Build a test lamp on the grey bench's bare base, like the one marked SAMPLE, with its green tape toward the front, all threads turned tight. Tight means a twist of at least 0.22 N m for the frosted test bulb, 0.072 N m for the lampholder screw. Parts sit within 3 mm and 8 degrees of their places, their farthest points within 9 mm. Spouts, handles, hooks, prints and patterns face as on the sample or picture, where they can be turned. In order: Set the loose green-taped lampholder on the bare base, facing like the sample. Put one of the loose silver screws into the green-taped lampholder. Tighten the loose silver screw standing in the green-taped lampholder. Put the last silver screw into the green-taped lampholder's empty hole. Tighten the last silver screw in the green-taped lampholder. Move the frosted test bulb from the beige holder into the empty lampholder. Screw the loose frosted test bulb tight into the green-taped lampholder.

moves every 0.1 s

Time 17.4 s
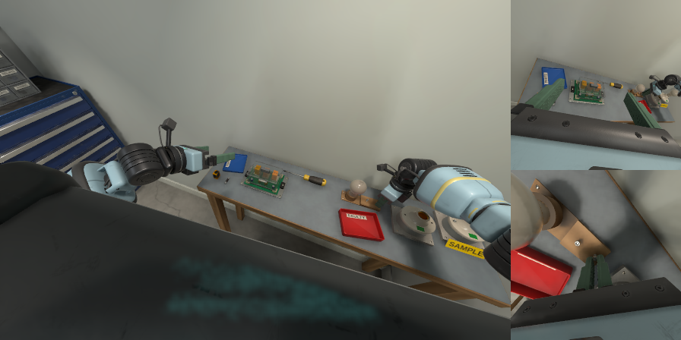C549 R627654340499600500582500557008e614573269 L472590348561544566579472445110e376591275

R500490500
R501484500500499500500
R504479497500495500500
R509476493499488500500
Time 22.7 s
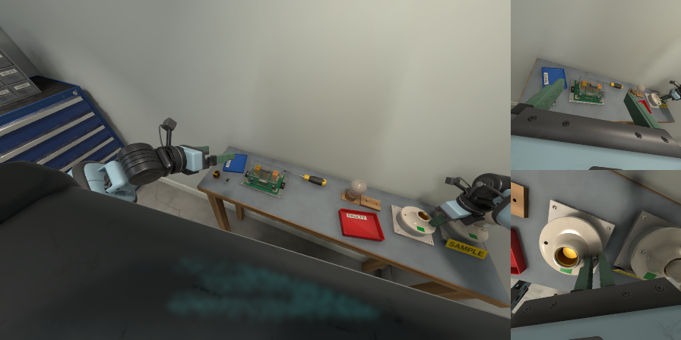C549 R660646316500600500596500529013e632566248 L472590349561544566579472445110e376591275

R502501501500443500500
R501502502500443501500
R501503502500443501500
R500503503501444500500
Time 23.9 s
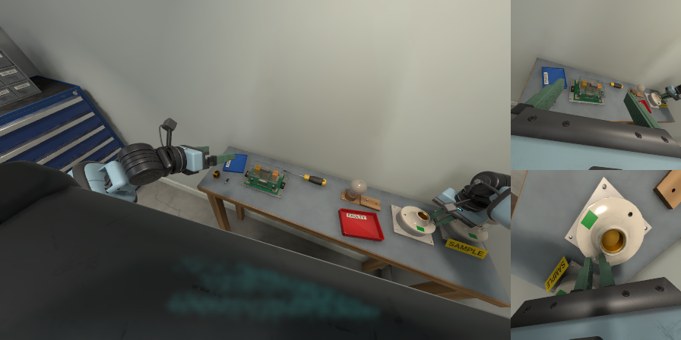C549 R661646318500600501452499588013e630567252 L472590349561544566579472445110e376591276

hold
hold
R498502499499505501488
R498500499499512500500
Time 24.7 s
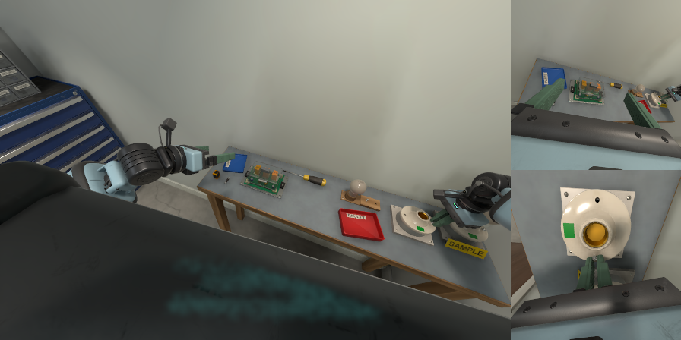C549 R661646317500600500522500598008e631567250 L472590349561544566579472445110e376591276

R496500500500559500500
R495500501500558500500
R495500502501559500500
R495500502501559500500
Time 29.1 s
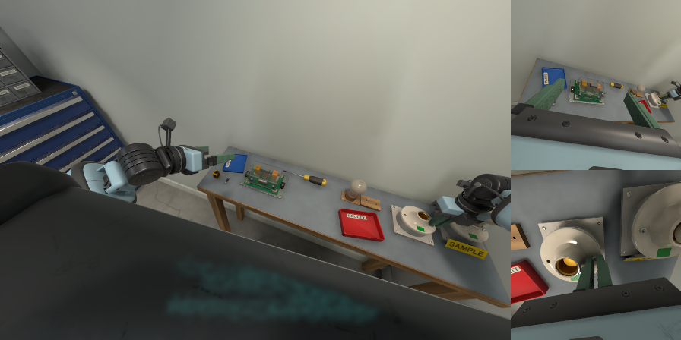C549 R659646316500600499594500465008e632566248 L472590348561544566579472445110e376591276

R499500503501534499500
R500500503501513500500
hold
hold
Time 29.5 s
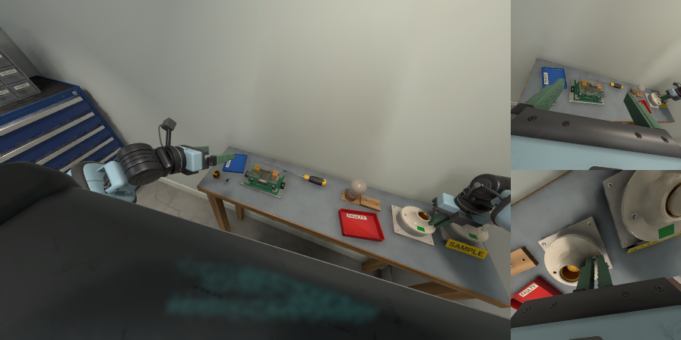C549 R659646316500600500585500447008e632566248 L472590348561544566579472445110e376591276

R503496501501476500510
R505493500501451500505
R505494500501442500500
R504498499500442500500
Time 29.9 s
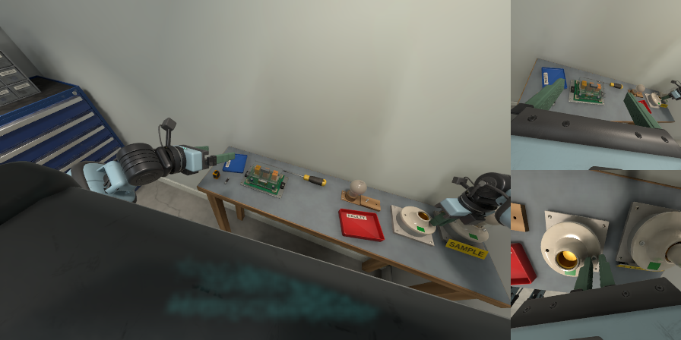C549 R660644316500600500599500510013e633565247 L472590348561544566579472445110e376591275

R503500500500443500500
R501501502500444501500
R500503503500444501500
R500503503500443500500
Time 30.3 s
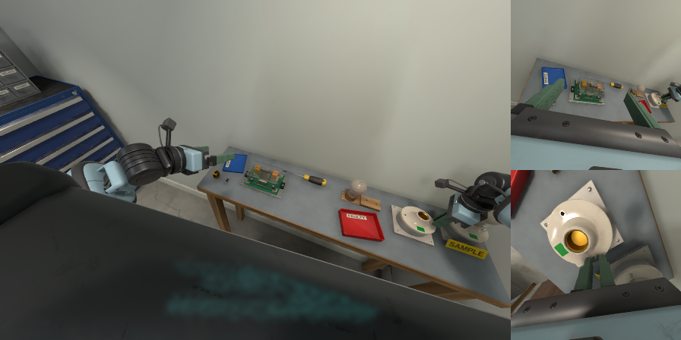C549 R661644316500600500559500581013e632566249 L472590348561544566579472445110e376591275

R501503502500443500500
R501505502500443500500
R501505502500443501500
R500502503500442501500
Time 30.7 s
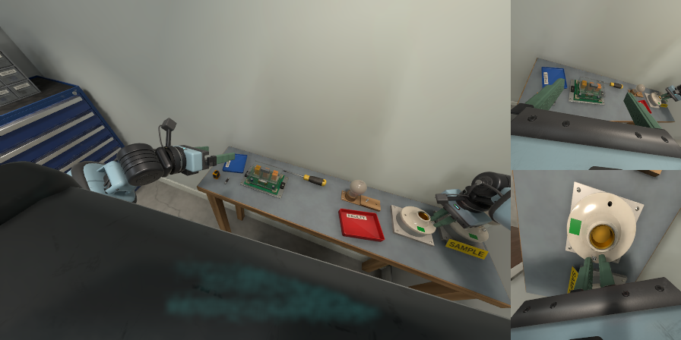C549 R661646317500600500479500598013e631567250 L472590348561544566579472445110e376591275

R499500503500456500500
R499500501500479500500
hold
hold
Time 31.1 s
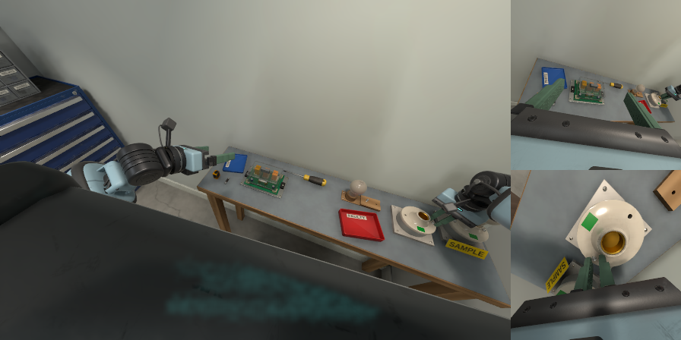C549 R660646318500600500451500587013e630567251 L472590348561544566579472445110e376591275

R501500500500501500487
R501500500500505500500e500496501
R500500501501512500500e501496500
R500500499500529499500
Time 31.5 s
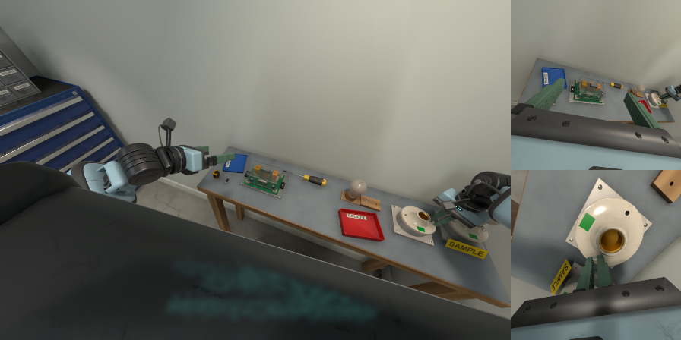C549 R661646318500600500464500593008e630566252 L472590348561544566579472445110e376591275

R500500498500547499500
R499500498500556500500
R498500498500558500500
R497500499500558499500
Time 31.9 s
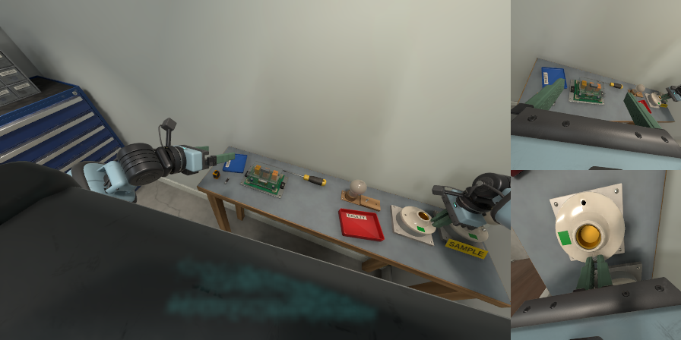C549 R661646316500600500543500590008e631566250 L472590348561544566579472445110e376591275

R497500500500557499500
R497500500500558500500
R497500501501558500500
R497500502501557499500
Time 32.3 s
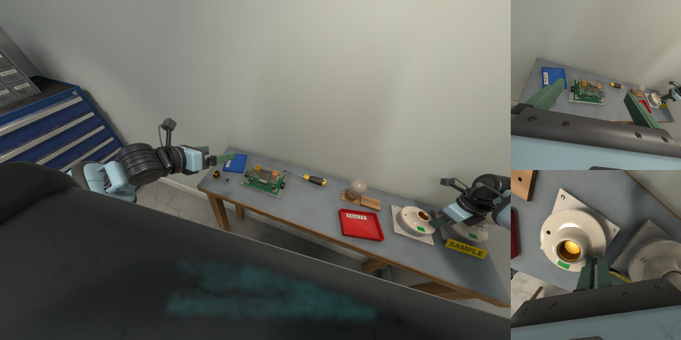C549 R660646315500600499596501527008e632566249 L472590348561544566579472445110e376591276

R498500503500557499500
R498500503500558499500
R499500504501554499500
R500500504501534499500
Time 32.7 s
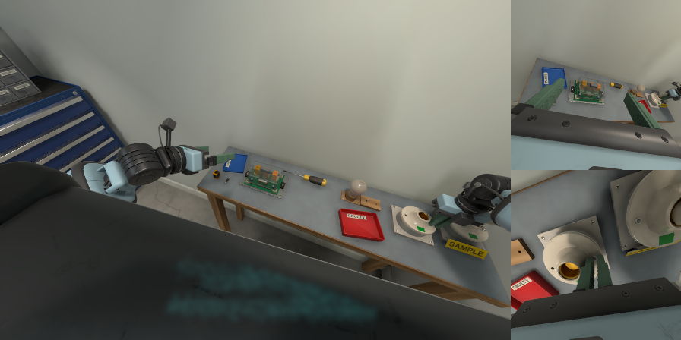C549 R659646316499600499587500451008e632566248 L472590348561544566579472445110e376591276

R502500503501513499500
hold
hold
R504496502501475499510
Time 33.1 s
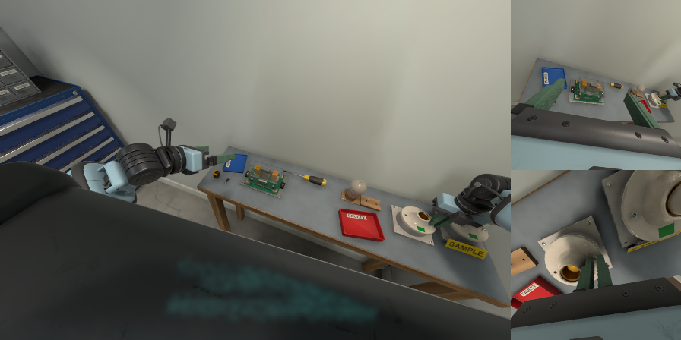C549 R659646315499600499586500450008e632566248 L472590348561544566579472445110e376591276

R506493500501451500505
R506493501501442500500
R504497500501442500500
R502501500501443500500
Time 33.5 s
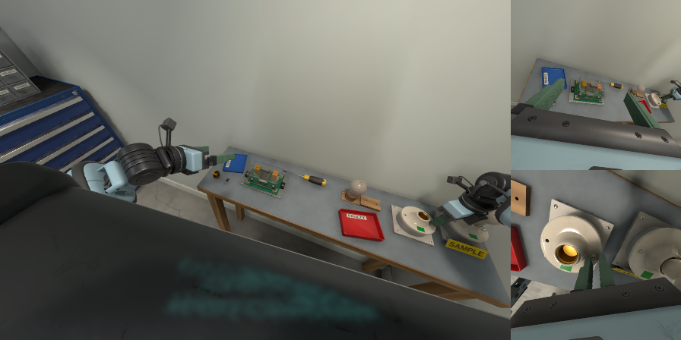C549 R660644316500600500595500530013e633565248 L472590348561544566579472445110e376591275

R502502501500443500500
R501503502500443500500
R500502503500443501500
R500503503500443501500
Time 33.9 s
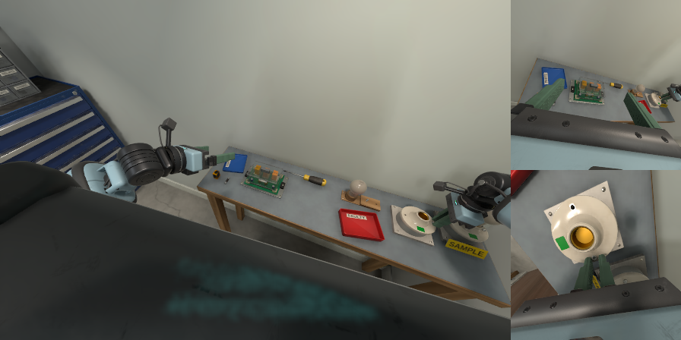C549 R661645317500600500541500591013e632566249 L472590348561544566579472445110e376591275

R500504503500444500500
R501502503500443500500
R500501503500442501500
R499500502500456501500
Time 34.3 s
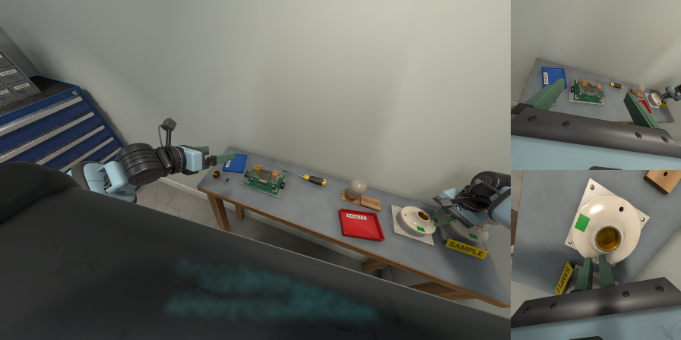C549 R661646318500600500461500592013e630567251 L472590348561544566579472445110e376591275

R500500501500479500500
hold
R500500500
hold
R500500500500500500487
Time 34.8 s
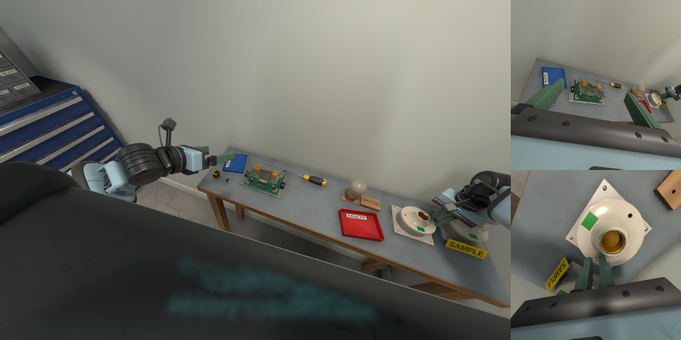C549 R661646318500600500452500587013e630567251 L472590348561544566579472445110e376591275

R500500500500503500500
R500500500500507500500
R500500499500522500500e501496499
R501500497500541500500
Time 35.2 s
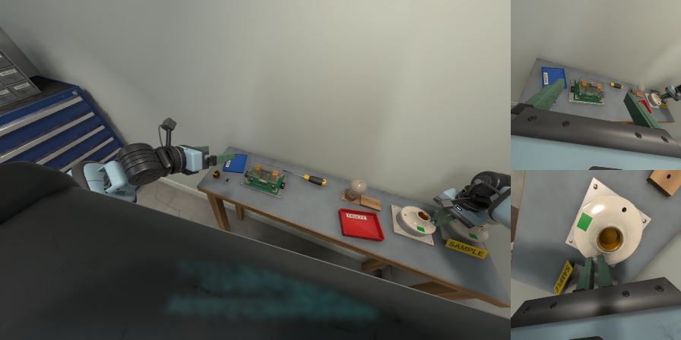C549 R661646317500600500473500596008e630566251 L472590348561544566579472445110e376591276

R499500498500554500500
R498500498500557499500
R498500498500558499500
R497500499500557500500
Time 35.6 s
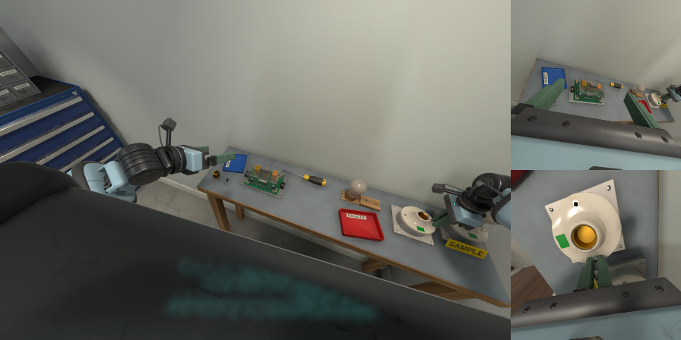C549 R661646316500600500554500584008e631566250 L472590348561544566579472445110e376591276

R497500500500558500500
R497500500500558499500
R497500501500558499500
R497500502501558499500
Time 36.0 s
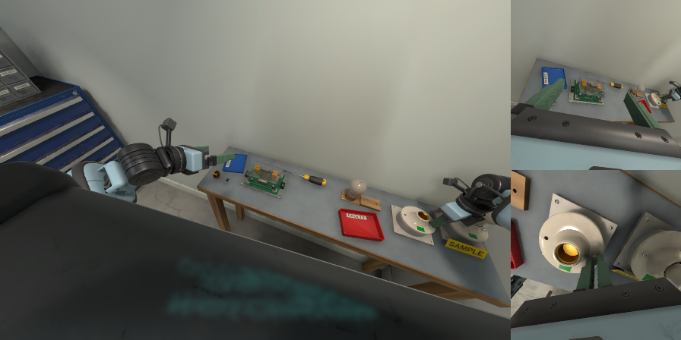C549 R660646315500600499599500515008e632566248 L472590348561544566579472445110e376591276

R498500503501558499500
R499500504501557499500
R500500504501542499500
R502500504501520499500
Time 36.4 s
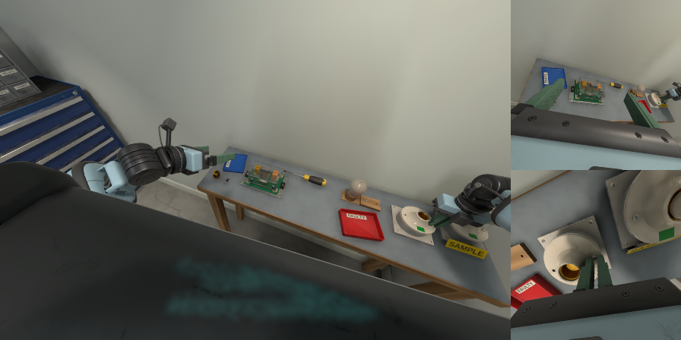C549 R658646316499600500586501448008e632566248 L472590348561544566579472445110e376591276

hold
R503500503501501499500
hold
R503500503501499499510
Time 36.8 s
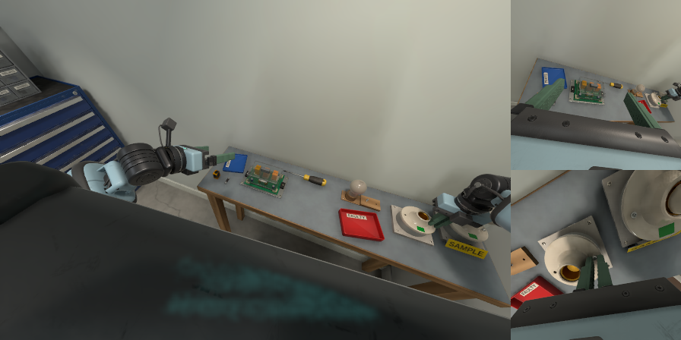C549 R658646316499600500584501446008e632566248 L472590348561544566579472445110e376591276

R504498502501484499505
R503495500501461500500
R504494499500446500500
R504497499500442500500
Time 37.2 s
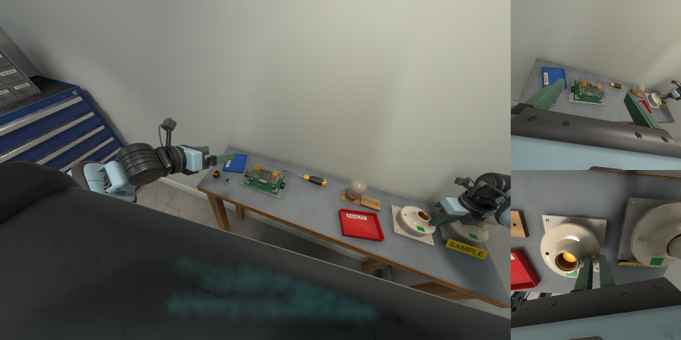C549 R660644315500600500600500502013e633566247 L472590348561544566579472445110e376591275

R503499500500443500500
R502501501500444500500
R501502503500444501500
R500503503500443501500
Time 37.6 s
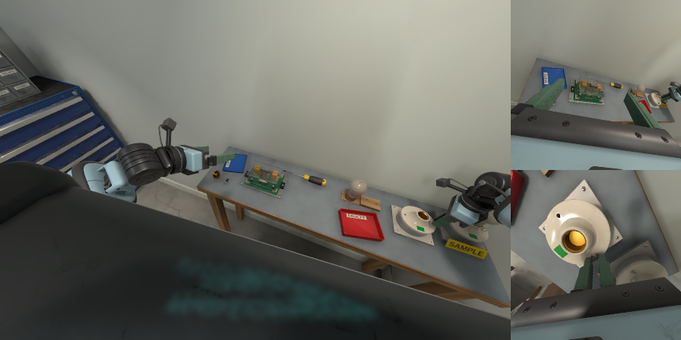C549 R661645316500600500566500575013e632566249 L472590348561544566579472445110e376591275

R500503503500443501500
R501504502500443500500
R501504502500443500500
R500503503500442501500
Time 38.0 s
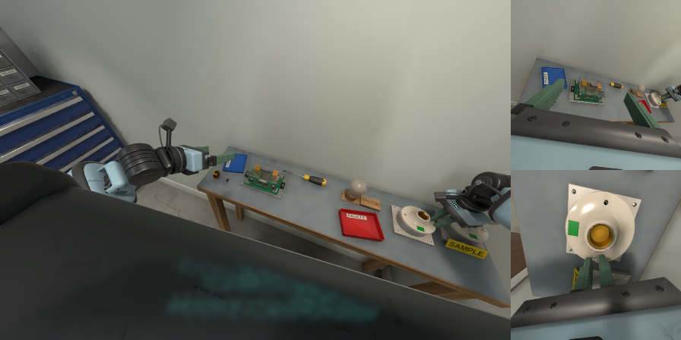C549 R661646317500600500488500599013e631567250 L472590348561544566579472445110e376591275

R500500503501448501500
R500500501501469500500
R500500500
Re500496502
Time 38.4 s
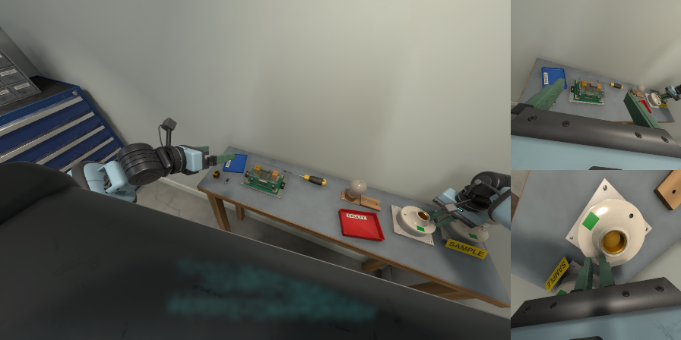C549 R661646318500600500451500587013e630567251 L472590348561544566579472445110e376591275

R500500500
hold
hold
hold
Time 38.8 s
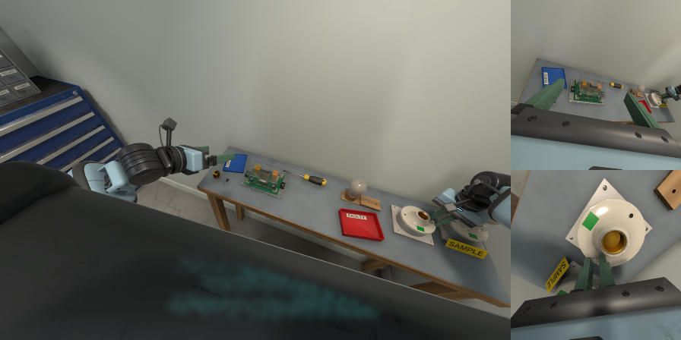C549 R661646318500600500452500588013e630566252 L472590349561544566579472445110e376591275

R500500500500504500487
R500500499500512500500
R500500499500530500500
R500500498500547500500
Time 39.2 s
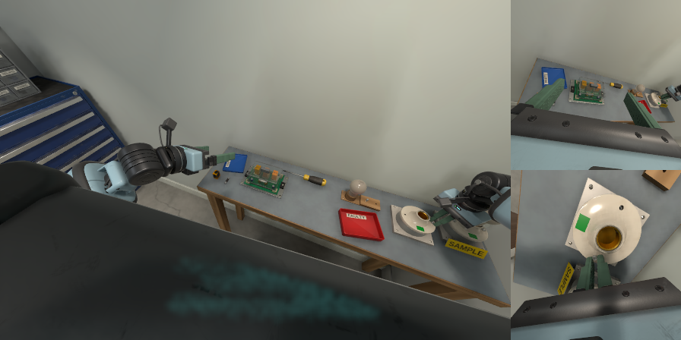C549 R661646317500600500481500598008e631566251 L472590349561544566579472445110e376591276

R499500497500556500500
R498500498500558500500
R497500498499557500500
R497500499499558500500
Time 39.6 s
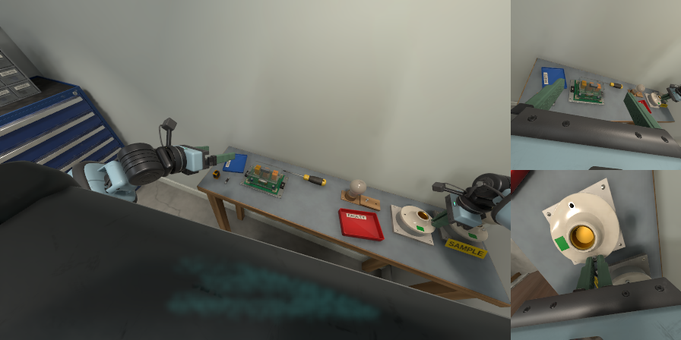C549 R661646316500600500561500579008e631566250 L472590349561544566579472445110e376591276

R497500500500558500500
R497500500500557499500
R497500501500557499500
R498500502500558499500
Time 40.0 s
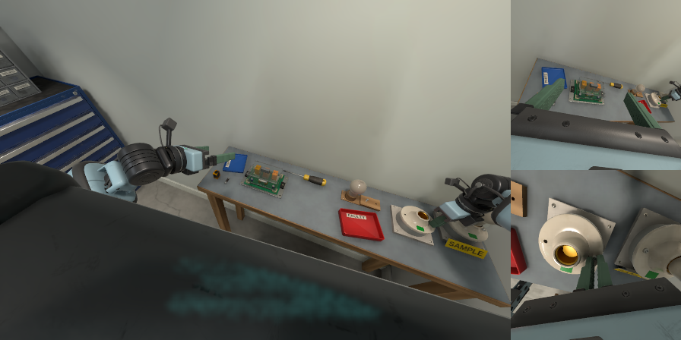C549 R659646315500600499600500506008e632566248 L472590349561544566579472445110e376591276

R499500503501558499500
R500500503501554499500
R501500503501534499500
R502500503500513499500
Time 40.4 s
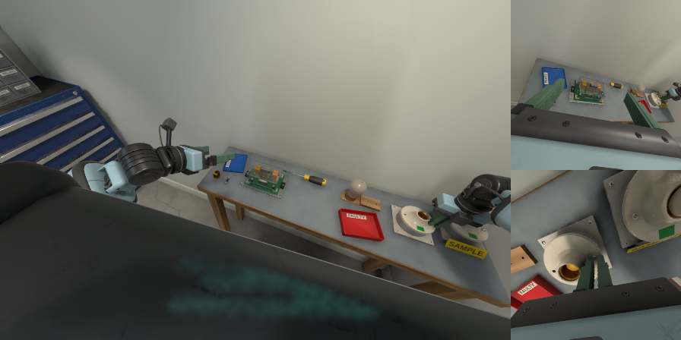C549 R659646316499600500585501447008e632566248 L472590349561544566579472445110e376591276

hold
hold
R505496501501475499510
R506494500501451500505
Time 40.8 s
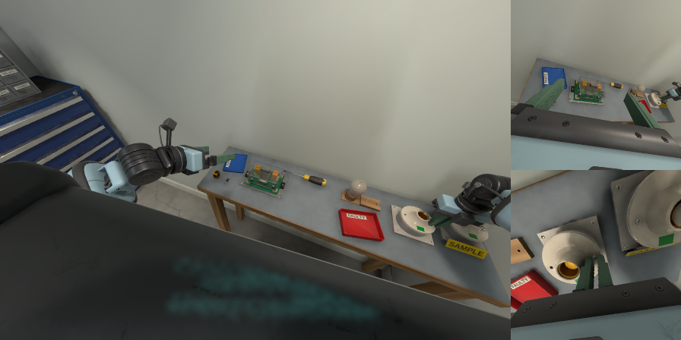C549 R659645315500600499595500468016e632566248 L472590349561544566579472445110e376591275

R507493501501442500500
R504498500501442500500
R502500501501443500500
R501502501500444500500
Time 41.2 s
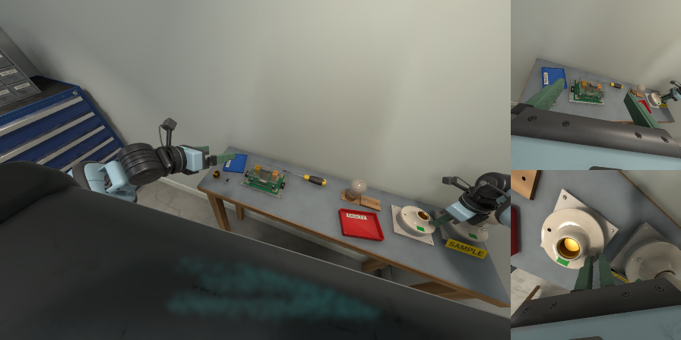C549 R661644316500600500587500550013e632566248 L472590349561544566579472445110e376591276

R501502503500443500500
R501503503500443501500
R500503503500443501500
R500503502500443500500
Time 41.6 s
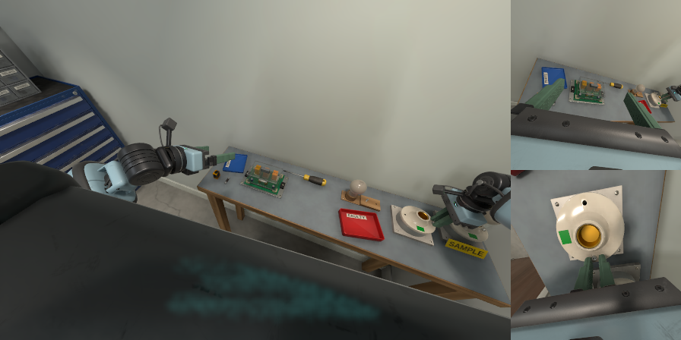C549 R661646317500600500521500598013e631567250 L472590349561544566579472445110e376591275

R500502503500443500500
R500501503500442500500
R500500502500456501500
R500500501500479500500
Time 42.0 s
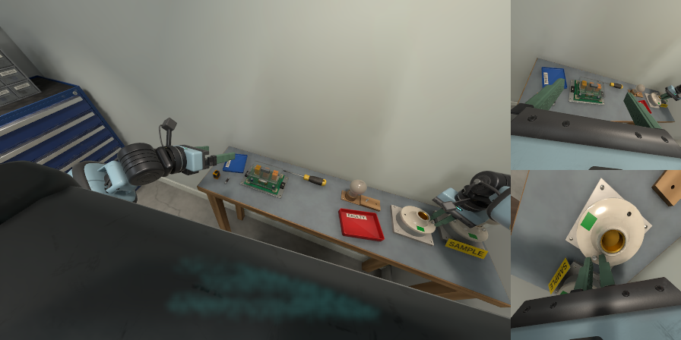C549 R661646318500600500453500588013e630567251 L472590349561544566579472445110e376591275

R500500500500495500500
R500500500
hold
R500500500500500500487
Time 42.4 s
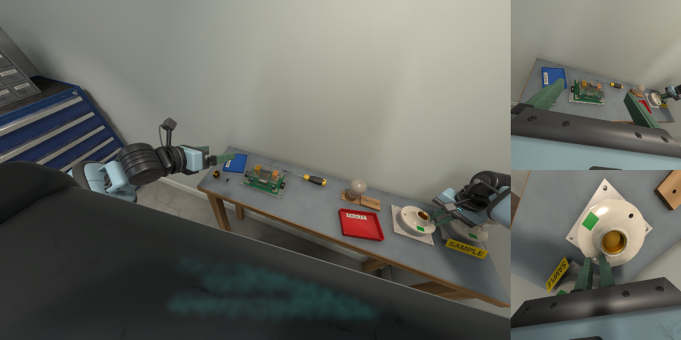C549 R661646318500600500452500587012e630567252 L472590349561544566579472445110e376591276

R500500500500503500500
R500500500500507500500
R500500499500522500500e502496499
R500500498500541500500
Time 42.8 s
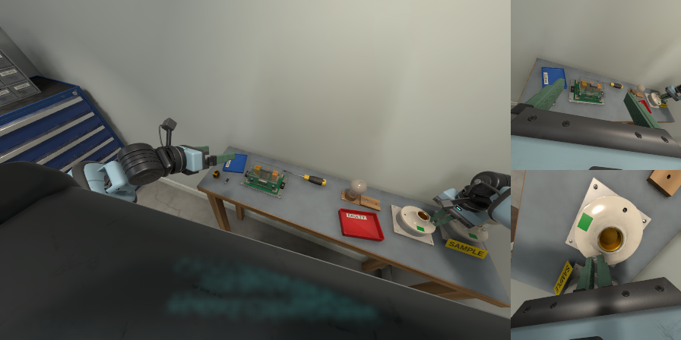C549 R661646317500600500473500596008e630566251 L472590348561544566579472445110e376591275

R499500498500554499500
R498500498500558499500
R498500498500558500500
R497500499500557500500
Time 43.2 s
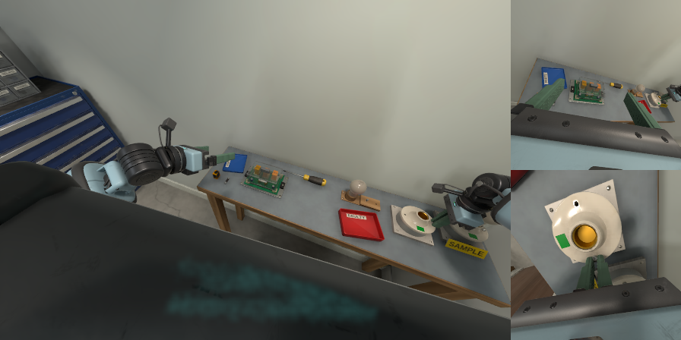C549 R661646316500600500554500584008e631566250 L472590348561544566579472445110e376591275

R497500499500558499500
R497500500500558499500
R497500501501557500500
R497500502501557499500
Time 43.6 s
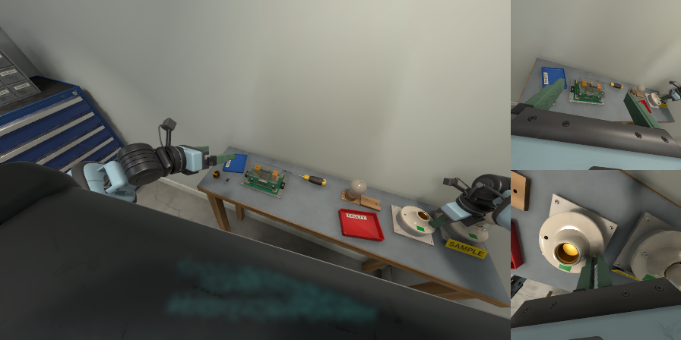C549 R660646315500600500599500515008e632566248 L472590348561544566579472445110e376591276

R498500502500558499500
R499500503500558499500
R500500503501543499500
R502500503501520499500
